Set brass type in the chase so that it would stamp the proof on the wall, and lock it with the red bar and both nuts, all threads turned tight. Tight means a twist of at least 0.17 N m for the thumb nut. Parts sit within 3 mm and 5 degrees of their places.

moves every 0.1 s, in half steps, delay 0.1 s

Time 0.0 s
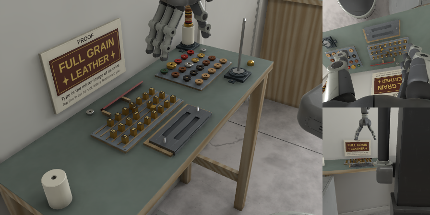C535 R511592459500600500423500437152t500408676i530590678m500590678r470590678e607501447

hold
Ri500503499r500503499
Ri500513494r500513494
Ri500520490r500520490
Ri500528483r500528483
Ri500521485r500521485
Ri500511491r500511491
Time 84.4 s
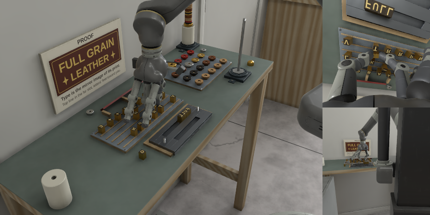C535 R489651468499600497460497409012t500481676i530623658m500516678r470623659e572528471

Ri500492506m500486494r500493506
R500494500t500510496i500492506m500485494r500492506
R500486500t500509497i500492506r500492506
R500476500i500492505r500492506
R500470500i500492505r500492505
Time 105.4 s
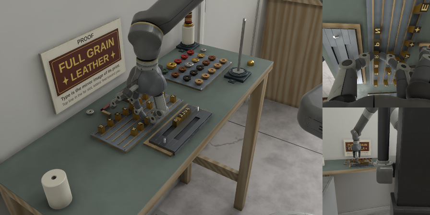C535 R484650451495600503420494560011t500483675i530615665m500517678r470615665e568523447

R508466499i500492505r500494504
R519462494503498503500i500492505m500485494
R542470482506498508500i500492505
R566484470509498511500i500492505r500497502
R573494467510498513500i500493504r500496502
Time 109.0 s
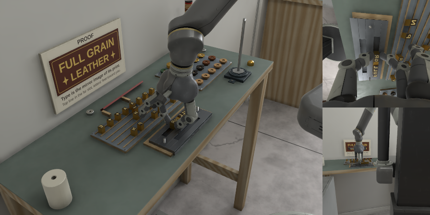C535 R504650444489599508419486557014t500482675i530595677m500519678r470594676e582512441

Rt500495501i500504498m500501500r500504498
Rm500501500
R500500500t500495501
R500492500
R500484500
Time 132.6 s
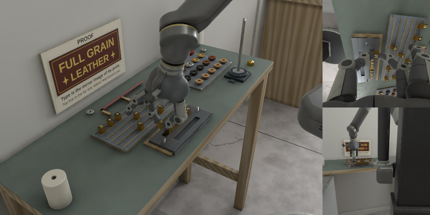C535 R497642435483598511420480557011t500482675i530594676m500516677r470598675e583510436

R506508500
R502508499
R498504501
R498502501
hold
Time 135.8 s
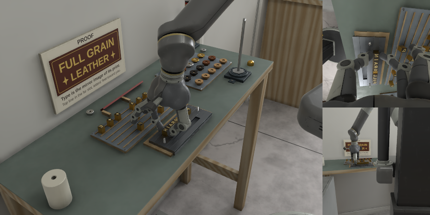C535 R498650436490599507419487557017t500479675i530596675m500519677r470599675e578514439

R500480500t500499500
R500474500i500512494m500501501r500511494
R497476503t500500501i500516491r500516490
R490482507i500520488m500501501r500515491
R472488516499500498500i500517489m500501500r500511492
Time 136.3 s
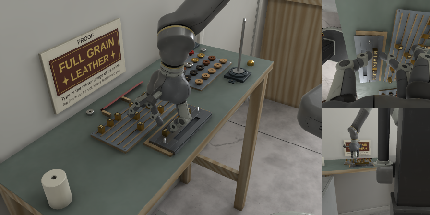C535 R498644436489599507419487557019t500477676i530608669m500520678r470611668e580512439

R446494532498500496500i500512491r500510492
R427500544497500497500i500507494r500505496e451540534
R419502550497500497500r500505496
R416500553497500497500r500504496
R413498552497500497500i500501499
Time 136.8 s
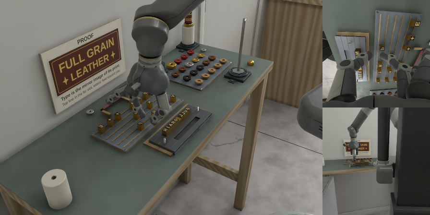C535 R480643446493600505419491558020t500477676i530624658m500520678r470621660e567523446

R418498548498500496500r500504496
R429498543499500498500
R447498533498500501500
R467498520
R484500509
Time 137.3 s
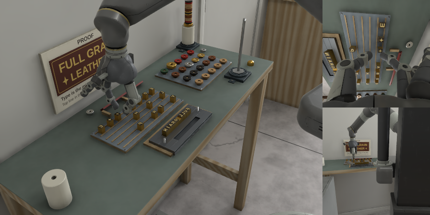C535 R462643457496600503419495558020t500477676i530624657m500521678r470621660e556537451

R496506502500500500500
R500506500r500505496
R500504500
R500502500r500503497
hold
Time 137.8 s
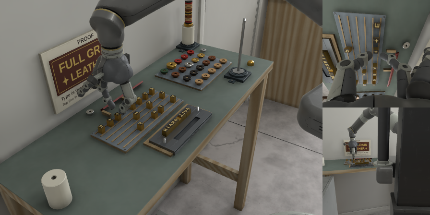C535 R460644458496600503419495558020t500477676i530624657m500521678r470625657e555538451

hold
hold
hold
R500514500
R500528500500498500500
R500530500
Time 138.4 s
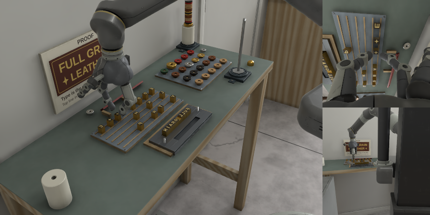C535 R460647457496600503418495557020t500477676i530624657m500521678r470625656e554539451

R500520500
R500510500
R502504499
R500502500
hold
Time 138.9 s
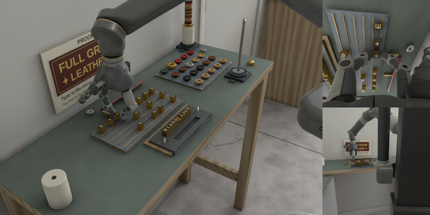C535 R460650457496600503418495557020t500477676i530624657m500521678r470625656e553541451

R500500500
hold
Rt500505499m500496500
Rt500506499
Rt500506500m500496501
Rt500502500m500495500
Rt500502499i500499501m500495498r500498502
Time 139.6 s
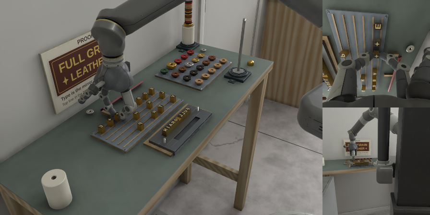C535 R460650457496600503418495557013t500481676i530624657m500518679r470625656e553541451

Rt500506497i500495505m500490495r500493506
R500498500t500509496i500493506m500486494r500493506
R502490499i500493506r500492506
R502478499t500509497i500492506m500486495r500492506
R509466501501500502500i500492506r500492506
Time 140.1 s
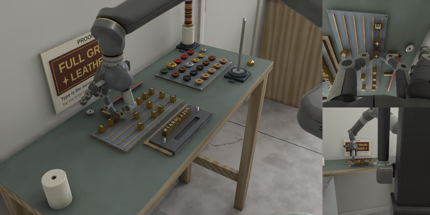C535 R460648457496600503418495557011t500482675i530617664m500516678r470616664e554540451

R519462499i500492506r500492505
R546470496503500501500i500492505r500492505
R569484495503500503500i500492505r500492505
R586494494504500505500r500492505
R595498493504500505500i500494503r500492505
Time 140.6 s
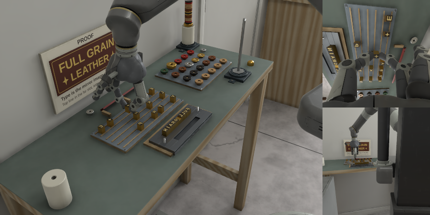C535 R474642456492600505418491557011t500482676i530605672m500516678r470603672e566525450

R596500492504500505500
R597500494504502505500i500496502
R597500494503502503500i500495502r500499500
R596500492503500503500
R595500493504500505500
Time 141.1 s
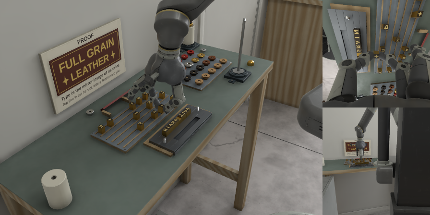C535 R501642455487599509420484557011t500482676i530597675m500516678r470598675e585510445

R595500493504500505500i500497501r500498501
R586500492503500503500
R571500494503500501500
R547500498
R526502500500502500500
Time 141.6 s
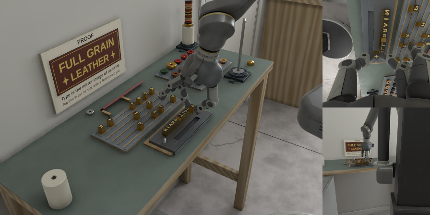C535 R521642453483598512420479557011t500482676i530594676m500516678r470596676e601503441

R509506501
R502508499
R499506498
R500504500
hold
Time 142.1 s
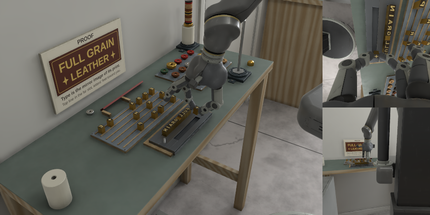C535 R523644453483598512421479557011t500482676i530594676m500516678r470596676e601503441

hold
hold
R500510500503498501500
R502520499
R502522499
R501518502
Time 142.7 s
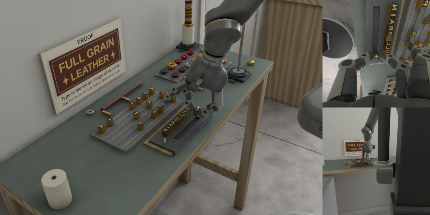C535 R523647453483598513420478556011t500482676i530594676m500516678r470596676e598504441

R503512501
R500506500
R502502499
R504502498497500499500
R503502501496500495500
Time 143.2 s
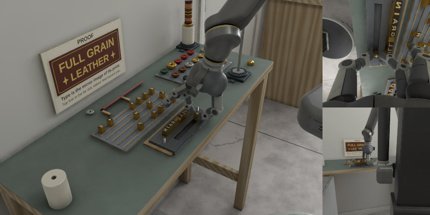C535 R523649453483598513420478556011t500482676i530594676m500516678r470596676e597504441

R500502506495500493500
R498504505494500492500
R499504503495500493500
hold
hold
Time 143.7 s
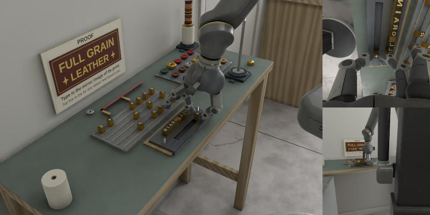C535 R523650454488599508419486557011t500482675i530594676m500516678r470596676e595505444

Rt500506498m500489496r500499500
Rt500502499m500496499r500499500
Rt500499500m500501500r500501500
Rt500498500m500502500r500501500
Rt500496500m500503499
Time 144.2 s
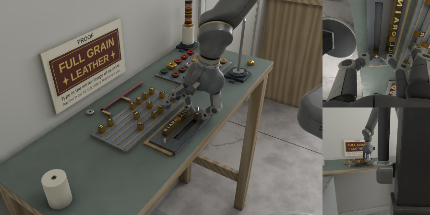C535 R523650454488599508419486557013t500482675i530594676m500518679r470596676e595505444

hold
R500502500
Rt500496501
R500500500t500496501
R500494500t500496501m500502501
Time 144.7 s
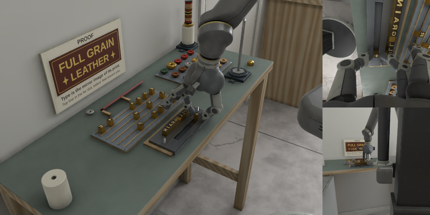C535 R523650454488599508419485557016t500480675i530594676m500520677r470596676e595505444

R500484500t500496501
R500476500t500499501i500509496m500501501r500508496
R501474502i500519490r500516491
R496480506i500520489r500517490
R487484516499500498500i500517488m500499500r500514491
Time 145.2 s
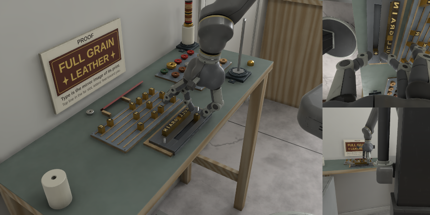C535 R523645454488599508419485557021t500477676i530607670m500521678r470607671e599504443

R470492537498500496500i500512490r500511492
R454498556498500494500i500509493r500508494
R444500572496498495500i500506495
R439500576496498495500r500505495
R438500579497498497500i500501499r500504496
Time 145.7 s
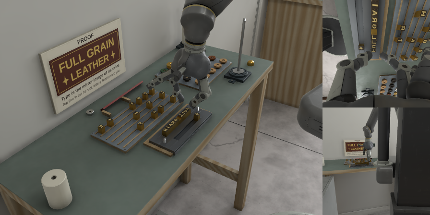C535 R512643467492599506418490557020t500477676i530624658m500521678r470621661e589509452

R437500577498498496500
R445498569498498496500r500502498
R453496557
R471496538500500500500
R484498520500500500500
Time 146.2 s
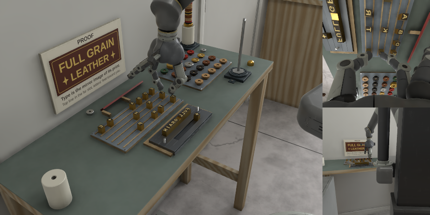C535 R497643486495600503417494556020t500477676i530624657m500521678r470624657e579518462

R494504507
R498508501
R500506500
R500504500
hold
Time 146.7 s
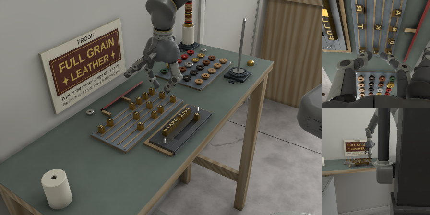C535 R496644487495600503417494556020t500477676i530624657m500521678r470624657e577520462

hold
hold
R500510500
R498522501500502500500
R498524501
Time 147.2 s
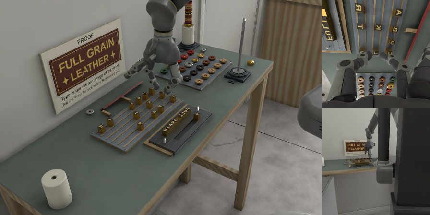C535 R495647487495600503417494556020t500477676i530624657m500521678r470624657e576520463

R500518500
R503512501
R501510502
hold
R500504500
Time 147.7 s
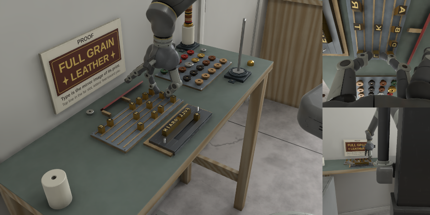C535 R495650487495600503418494556019t500477676i530624657m500520678r470624657e575522463

Rm500501500
hold
hold
Rt500506500m500496500
hold
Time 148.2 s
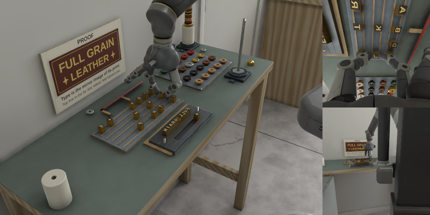C535 R495650487495600503418494556018t500478676i530624657m500519678r470624657e575522463

Rt500506500m500495500
R500500500t500501499m500499499
Rt500504498i500498502m500493497r500498502
Rt500508497i500493506m500488495r500494505
Rt500510496i500493506m500485494r500493506
Ri500492506r500492506
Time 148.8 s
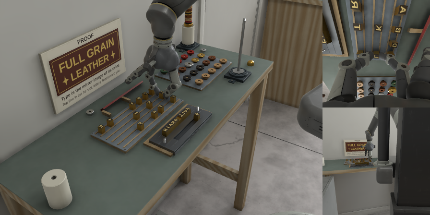C535 R495650487495600503418494556011t500482676i530621660m500516678r470621660e575522464

R500494500i500492506r500492506
R500484500i500492506r500492506
R503472497i500492505r500492505
R509462490i500492505r500492505
R521464472501500502500i500492505r500492505
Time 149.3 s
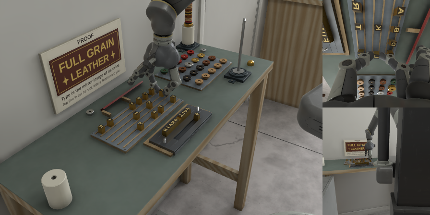C535 R496646487495600503418494556011t500482676i530608669m500516677r470609668e578519462

R534478447504502505500i500492505r500492505
R548490428505502507500i500492504r500492504
R556496418505500507500i500495502r500492504
R557500415506500508500
R558500412506502508500i500496501r500496502
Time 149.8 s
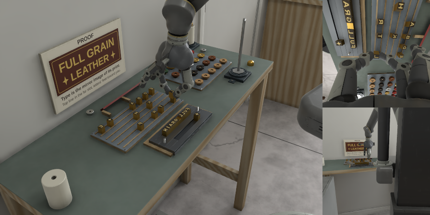C535 R507642470490599508419487557011t500482676i530598675m500516677r470597675e590508450

R554500418505502507500
R549500427504502505500
R536502448502500506500
R522502469
R509504485500500500500
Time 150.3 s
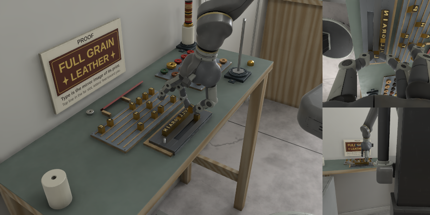C535 R520642451483598512420479557011t500482676i530594676m500516677r470595676e600503440

R502506495
R502508499
hold
R500502500
hold
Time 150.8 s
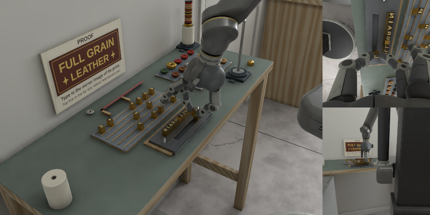C535 R521644450483598512420479557011t500482676i530594676m500516677r470595676e599503440

hold
hold
R500510500501500502500
R502520499
R503522501
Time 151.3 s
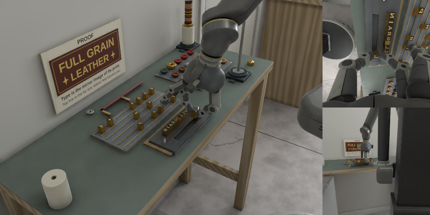C535 R521646450482598512421478557011t500482676i530594676m500516677r470595676e598504440

R502518504
R501512502
R502508499
hold
R504502498499500498500
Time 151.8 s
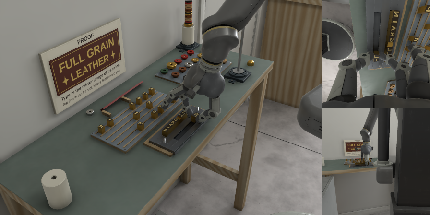C535 R521649450482598512421478557011t500482676i530594676m500516677r470595676e595505440

R503502503498500494500
R500502506495500493500
R498504505494500492500
R497502503495500493500
R498502501
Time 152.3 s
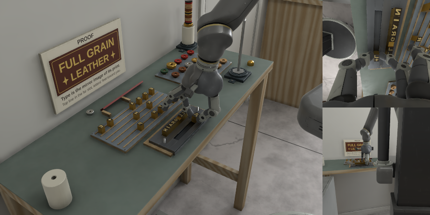C535 R521650451488599509419485557011t500482675i530594676m500516677r470595676e593506443

hold
hold
Rt500504499m500493498
Rt500499500m500499500
Rt500498500m500501500
Rt500497500m500502499
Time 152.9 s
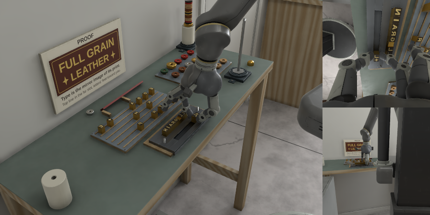C535 R521650451488599508419486557013t500482675i530594676m500518678r470595676e593506443

Rt500497500m500502499
Rt500496500i500502499r500502499
Ri500504498r500504498
Rt500496501
R500496500t500496501m500501501
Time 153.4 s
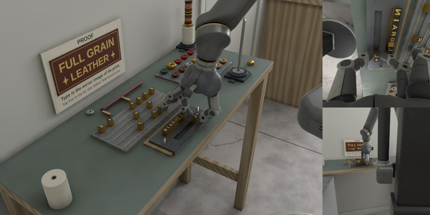C535 R521650451488599509419485557017t500480675i530596675m500520677r470597675e593506443

R500488500
R500480500t500498501i500505498r500505497
R500474500t500500501i500513493r500514492
R498476505i500520488r500520488
R493482509t500501500i500518488r500518488
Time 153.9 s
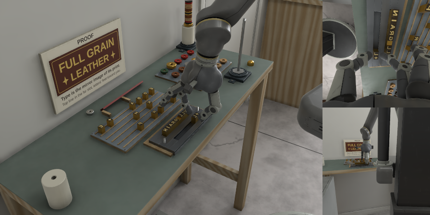C535 R521645451488599509419485557021t500477676i530606670m500521678r470607670e597504442

R480490526499500498500i500514490r500512491
R462494549498500496500i500508494r500506495
R448500568496502495500e460522545
R439500576i500502498r500503497
R438500580497500497500
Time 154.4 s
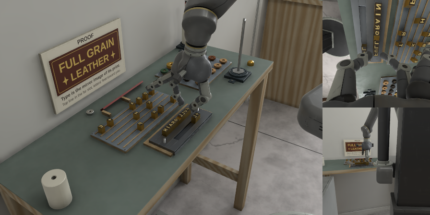C535 R512643463491599507420489558020t500477676i530624658m500521678r470623659e589509451

R438500579498500496500r500502498
R438500579498502496500r500504496
R438498579
R442498574497500499500
R448498568497500499500
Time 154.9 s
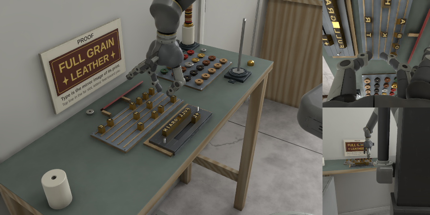C535 R494643484494600504419493559020t500477676i530625657m500521678r470622660e577520462

R461498551499500498500r500503497
R478498529
R490500513
R497506503
R500508500r500503497
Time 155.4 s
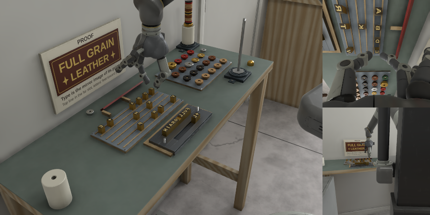C535 R487643494496600503419495559020t500477676i530625657m500521678r470621660e572526466

hold
R500502500
Rr500503497
hold
Rr500503497
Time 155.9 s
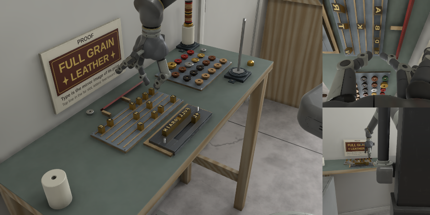C535 R487644494496600503419494559020t500477676i530625657m500521678r470619662e572526466

R502498499r500503497
R500500500r500503497
R497502503500496500500r500503497
R495510504r500504497
R499520503
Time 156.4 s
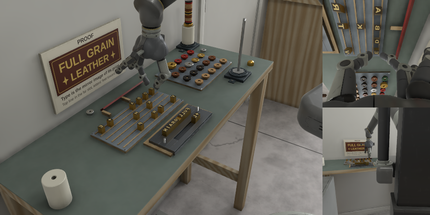C535 R486644494496600503418494558020t500477676i530625657m500521678r470616664e571526467

R500526500
R500522500r500505496
R500516500r500505496
R500508500r500504496
R502504499
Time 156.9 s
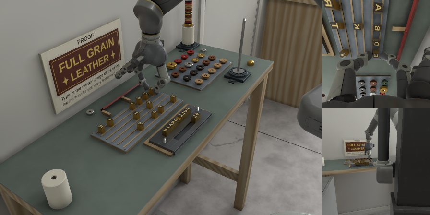C535 R486650494496600503418495557020t500477676i530625657m500521678r470623659e569529468

Rr500503497
Rr500503497
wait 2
Rt500506500m500495500
hold
Rm500495500
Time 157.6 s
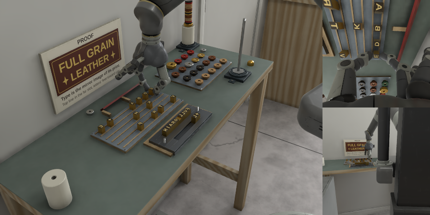C535 R486650494496600503418494557014t500480676i530625657m500518678r470621661e569528468

Rt500501499m500499499
Rt500504498i500498502m500493497r500503497
Rt500508497i500493506m500488495r500499501
Rt500510496i500493506m500485494r500495504
Ri500492506r500493505
